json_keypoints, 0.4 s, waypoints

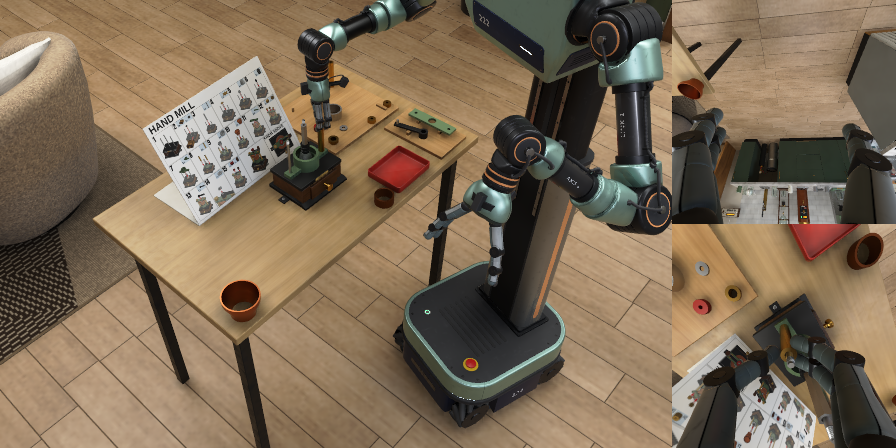R 373 -399 179, 2 5 -100, 22 97 5, 12, tips 0 -13 145, 12 15 146, -12 16 147. L 469 333 410, 44 8 -89, -18 98 0, 126, tips 0 75 145, 12 -74 147, -12 -74 147. Base. Camera 1069 952 1382, -33 -60 -73, -87 50 -2
{"right": {"points": [371.0, -404.7, 299.1, 369.4, -414.4, 178.5, 376.3, -383.5, 180.1], "thumb": [0.0, -13.3, 144.8], "index": [11.5, 14.8, 146.1], "middle": [-11.5, 16.3, 146.6]}, "left": {"points": [416.4, 323.0, 517.6, 456.5, 404.9, 410.7, 482.4, 261.1, 410.2], "thumb": [0.0, 75.1, 145.4], "index": [11.5, -74.1, 146.5], "middle": [-11.5, -74.1, 146.5]}, "base": [0.0, 0.0, 0.000]}

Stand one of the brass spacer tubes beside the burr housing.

{"right": {"points": [364.0, -419.1, 334.9, 358.6, -437.5, 213.8, 374.3, -389.9, 216.3], "thumb": [0.0, -23.6, 145.5], "index": [11.5, 22.8, 146.7], "middle": [-11.5, 22.9, 146.9]}, "left": {"points": [416.2, 322.9, 517.7, 456.4, 404.8, 410.9, 482.3, 261.0, 410.2]}, "base": [-0.1, 0.0, 0.000]}
